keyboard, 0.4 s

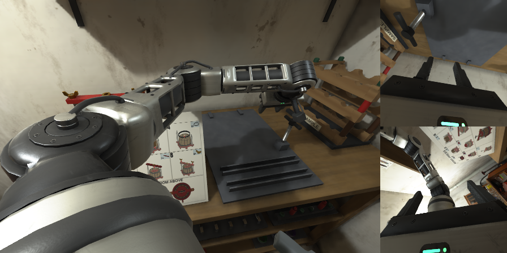R 76 250 34, -73 -11 68, -41 86 -30, 110. L 296 315 509, 10 81 57, -99 11 3, 50. Base. Head 57 38. Camera 523, 0 61 79, 100 0 0

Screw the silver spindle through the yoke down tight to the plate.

L> d89 f9 s5 i6 e3 j5
